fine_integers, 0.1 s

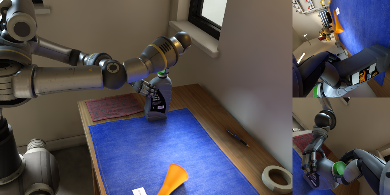R 770 -80 248, 1 0 -100, -14 99 0, 36, tips 13 18 104, 19 66 105, 5 67 105, -10 61 102, -23 74 92. L 721 -72 152, 90 -8 -42, 8 100 -1, 51, tips 11 -11 104, 17 -75 106, 3 -75 105, -11 -75 102, -24 -74 92. Camera 317 -1032 787, 31 78 -54, 94 -34 5
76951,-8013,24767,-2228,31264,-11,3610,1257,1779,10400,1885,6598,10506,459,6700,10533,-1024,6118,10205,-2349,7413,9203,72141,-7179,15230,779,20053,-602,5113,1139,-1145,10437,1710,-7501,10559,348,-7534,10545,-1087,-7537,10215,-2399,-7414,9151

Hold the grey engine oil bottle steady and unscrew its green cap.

77001,-7881,24666,-2221,31292,-55,2137,1157,2979,10200,1885,6198,10506,459,6200,10433,-1024,6218,10205,-2340,7443,9224,72086,-7221,15018,868,20076,-586,3584,1239,-3045,10137,1765,-6669,10577,426,-7013,10524,-1043,-7259,10217,-2399,-7214,9151
